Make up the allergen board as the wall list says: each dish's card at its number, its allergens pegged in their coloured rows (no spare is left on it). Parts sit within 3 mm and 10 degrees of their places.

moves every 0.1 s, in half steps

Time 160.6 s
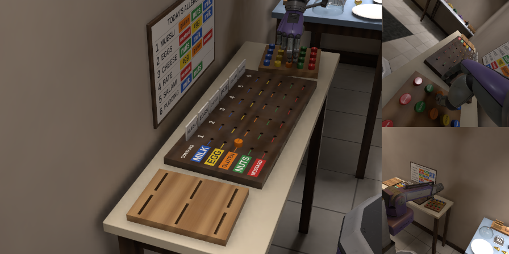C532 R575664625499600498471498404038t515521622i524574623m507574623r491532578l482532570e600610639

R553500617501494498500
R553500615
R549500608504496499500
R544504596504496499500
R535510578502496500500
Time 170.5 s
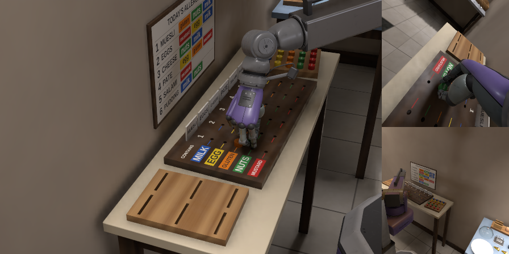C532 R531667509510597521459524412013t515532622i523561622m507561622r492529565l483530557e557609534

R499502502495502497500
R499502502497502497500
R500502500
R501500498
R501500498498500500500
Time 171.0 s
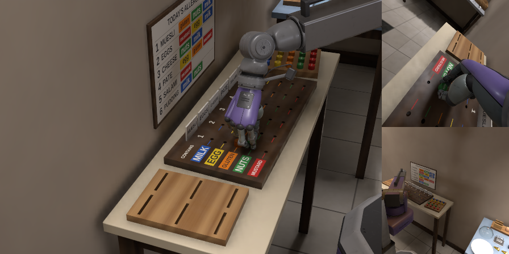C532 R530668509512597520458523412013t515532622i523561622m507561622r492529565l483530557e556610534

R500500500496500501500
R501502504491500504500
R504502507483500508500
R507504511476500512500
R508508515474500512500
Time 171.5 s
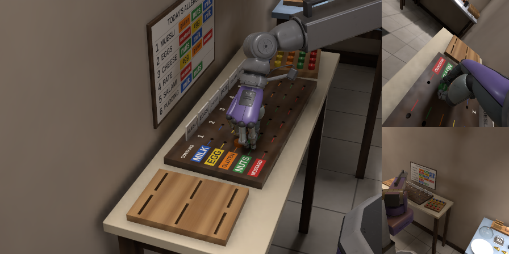C532 R530669509507599508457510410013t515532622i523560622m507561622r492529565l483530557e558612539

R507510513474500512500
R504508509482500509500
R503506505
R503502503496500501500
hold
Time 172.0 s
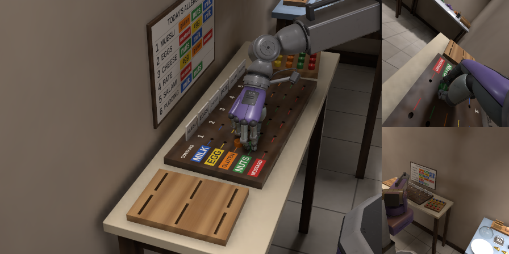C532 R531671510502600497457499410013t515532622i523560622m507561622r492529565l483530557e562616546

hold
hold
Rt501506498i500498499m499496498r500500499l500501500
R502496501t500499500i500499500m500499500r500500499l500500499
Ri499500500m500501500r499500500l500500501
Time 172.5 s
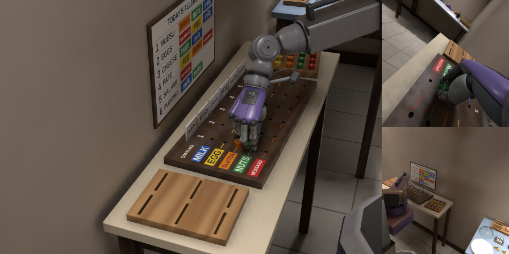C532 R531671510502600497457498410016t515531622i524561623m506562623r492529565l483531556e562616546

Ri500501500r500500501l500500501
Rt500499500i500501500m500501500r500500501
Ri500501500m500501500r500500499
R500494502t500495500i500505500m500505500r500501500
R500488502t500493500i500509500m500509500r500501504l500499505
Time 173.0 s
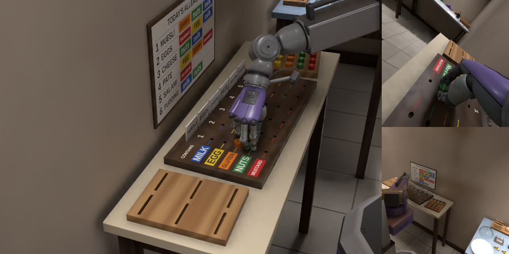C532 R531671510502600497457499410020t515529622i523564623m506564623r492529565l483531557e562616546

R501474504t500491500i500510500m500510500r500501506l500499507
R504464509t500494500r499500504l500500506
R510466531i500504500m500503500r499501503l500501504
R513474554500498500500r500501503l500501503
R519484586500496502500r500501503l500502505
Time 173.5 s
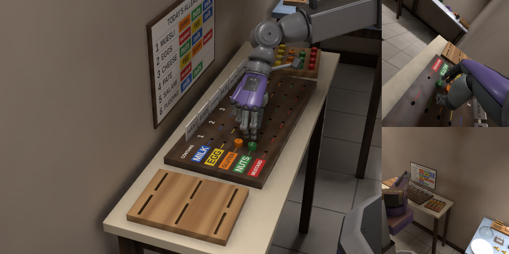C532 R532664517502600497458498409038t515521622i523574623m506574623r492530573l482531565e563611551

R524492605r500501503
R525496619502496500500r500501503l500502504
R526498623502496500500
R526498623502494500500r500500502
R528498623l500500501
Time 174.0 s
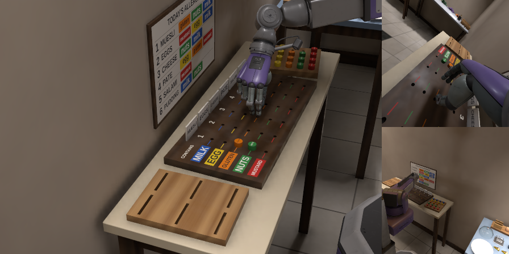C532 R538664545501600498461498408039t515521622i523574623m506574623r492531578l482533569e569610574

R528498623502496500500l500500501
R526498625502496500500
R526498625502494500500l500500501
R526498623502494500500
R528498625502494500500
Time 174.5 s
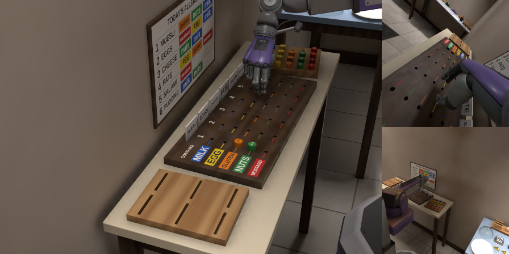C532 R544664574501600498464499407039t515521622i523574623m506574623r492531578l482532570e574610598

R526498625
R526500625502496500500
R526500625502496500500
R526498625502494500500
R526498625502494500500
